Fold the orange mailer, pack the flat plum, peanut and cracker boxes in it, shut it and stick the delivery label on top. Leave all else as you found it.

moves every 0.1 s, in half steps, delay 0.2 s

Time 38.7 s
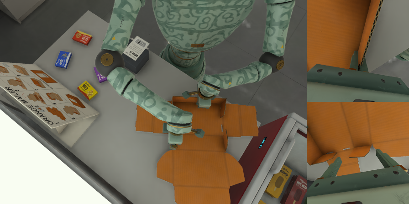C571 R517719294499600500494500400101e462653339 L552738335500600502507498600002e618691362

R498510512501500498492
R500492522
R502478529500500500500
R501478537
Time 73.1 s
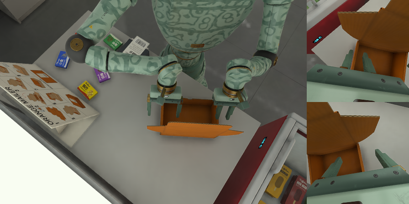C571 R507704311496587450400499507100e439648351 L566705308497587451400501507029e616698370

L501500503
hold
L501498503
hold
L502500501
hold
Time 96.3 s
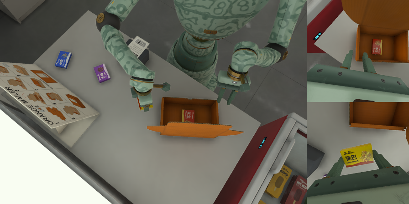C571 R493712328499600500518500402083e457669389 L569705324489587452403501523029e628698377

R600496461501524498500
R595506459498524499500
R578530463498520499500
R556554472498516499500
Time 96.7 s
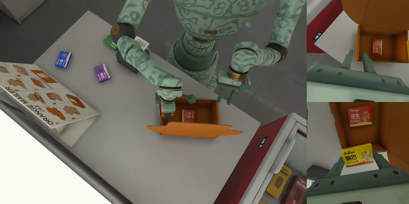C571 R515711319500600501499501400083e474668376 L569705324489587452403501523029e628698377

R523574485
R495580496498502499500
R484574503
R486560503
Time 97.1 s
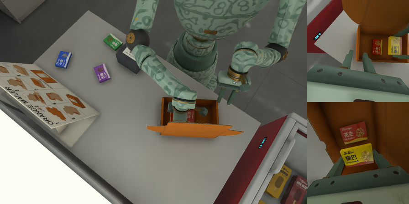C571 R522726315500600501492501400083e483674376 L569705324489587452403501523029e628698377

R499540502
R511522500
R510510502
R504502501500500500510
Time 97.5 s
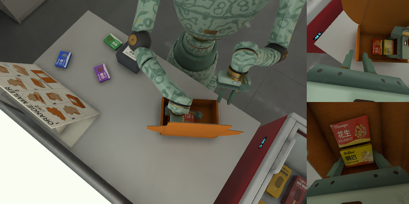C571 R522735315500600500492500400083e485677377 L569705324489587452403501523029e628698377

R500498500500500500507
hold
hold
R499500502
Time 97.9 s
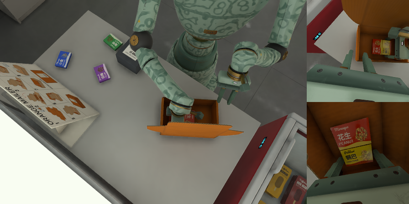C571 R522736315500600500492500400090e486678377 L569705324489587452403501523029e628698377

hold
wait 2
R502486501 L491502512
R504470500 L482506525
R504448500 L466510545
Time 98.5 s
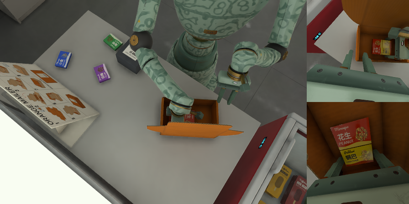C571 R523735315500600500492500400090e486677377 L568705325489587452403501523029e627698378

R504432501 L453514563
R506422502 L448516570
R506424500 L451516567
R504442500 L464512551
